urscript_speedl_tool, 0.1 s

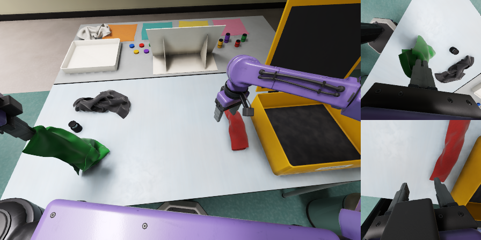R 171 503 349, 0 100 0, 90 0 44, 60. L -406 378 198, -1 100 0, -55 -1 83, 3. Base. Head 6 57. Camera 705, 0 84 54, 100 0 0

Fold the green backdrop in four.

speedl(in_tool([0.000, 0.000, 0.000, 0.00, 0.00, 0.00]), a=5) # right
rq_move(92) # right
speedl(in_tool([-0.032, -0.010, -0.030, 0.03, 0.02, -0.07]), a=5) # left
rq_move(249) # left
set_base([0.000, 0.000, 0.00])
set_head([0.00, 0.00])
